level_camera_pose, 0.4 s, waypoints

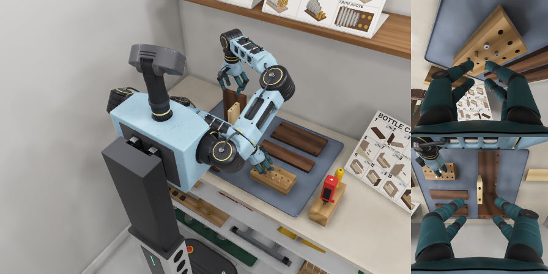R 43 897 1177, 0 100 0, -81 0 59, 50, tips 18 -33 131, 19 33 131, -19 34 131, -19 -33 131. L 173 1186 985, 52 86 1, -6 3 100, 18, tips 18 17 131, 19 -17 131, -19 -17 131, -19 17 131. Base. Camera 1291, -6 71 71, 100 8 0
R511724544500600500419500559050t500500500i500500500m500500500r500500500 L543797496552586501494503600018t500500500i500500500m500500500r500500500 B500500500

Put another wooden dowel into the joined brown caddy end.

R511724544500600500419500559051 L547801494550586506487500599018t501500500
